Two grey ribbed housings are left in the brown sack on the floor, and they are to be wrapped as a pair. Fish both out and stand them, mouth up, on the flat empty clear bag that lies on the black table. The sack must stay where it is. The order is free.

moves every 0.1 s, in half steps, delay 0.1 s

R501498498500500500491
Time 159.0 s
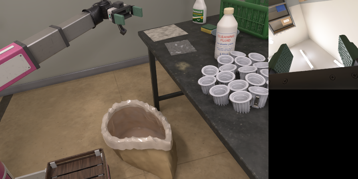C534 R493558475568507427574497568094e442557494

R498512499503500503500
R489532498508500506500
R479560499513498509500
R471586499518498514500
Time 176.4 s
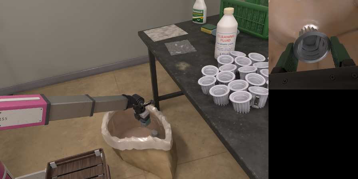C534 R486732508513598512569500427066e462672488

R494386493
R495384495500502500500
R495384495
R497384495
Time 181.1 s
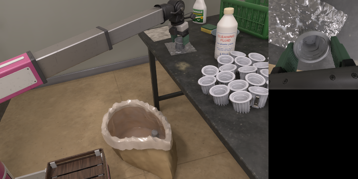C534 R551614522514598511562500422066e523566504

R500502500
R500502498
R500502498
hold
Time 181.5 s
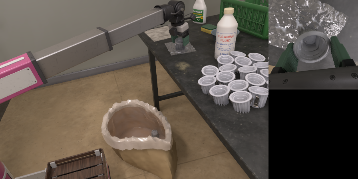C534 R551615522514598511562500422066e523567504

R500500498
R500502498
hold
R502500500
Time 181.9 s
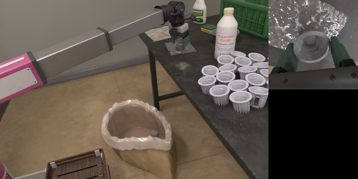C534 R551616522514598511562500422066e523568504

R502500500
R500502500
R500498498
hold
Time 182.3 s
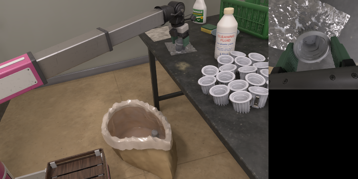C534 R551616522514598511562500422066e523568504

R501498498
hold
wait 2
R500498500502500500528
hold
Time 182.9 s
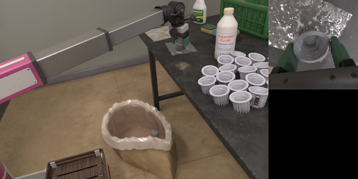C534 R551616522514598511562500422066e523568504

hold
hold
R500496498
R499480496
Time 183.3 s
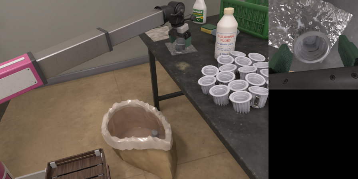C534 R551616522514598511562500422094e523568504

R495458495
R486430493
R471414490
R442426489
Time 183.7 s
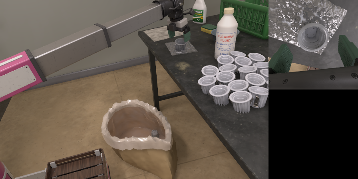C534 R548603521514598511562500422094e520557502

R414450492498498500500
R395474492
R391488493
R388496496
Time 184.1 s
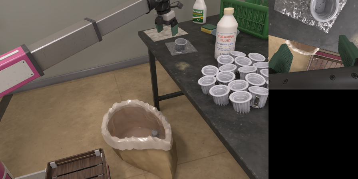C534 R531597520514598511563500422094e506551501

R388498496500500502500
R388500494
R389506493499498502500
R394520494
